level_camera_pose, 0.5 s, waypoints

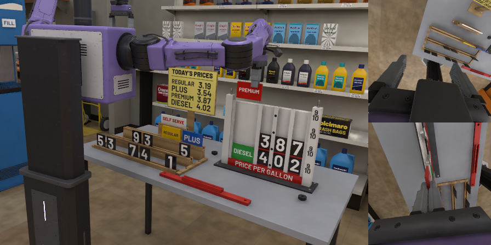R 296 182 1319, 0 100 0, -57 0 -82, 5. L -312 -5 1688, 0 100 0, 91 0 -42, 94. Base. Camera 558, 1 26 97, 100 -4 0
R574545580500600500443500418005 L422499672500600500591500458094 B500500500

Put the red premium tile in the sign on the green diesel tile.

R574551580500600500443500418006
